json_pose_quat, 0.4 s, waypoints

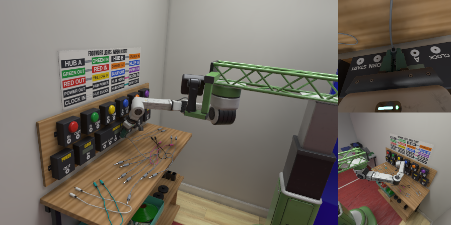R 931 -47 108, 44 0 -90, -1 100 0, 14. Base. Camera 210 1095 753, 32 -89 -33, -92 -37 9
{"arm": {"position": [0.931, -0.047, 0.108], "rotation": [0.227, -0.007, 0.974, 0.001], "gripper": 0.014}, "base": [0.000, 0.000, 0.000]}

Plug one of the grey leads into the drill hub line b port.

{"arm": {"position": [0.935, -0.047, 0.109], "rotation": [0.238, -0.006, 0.971, 0.001], "gripper": 0.030}}
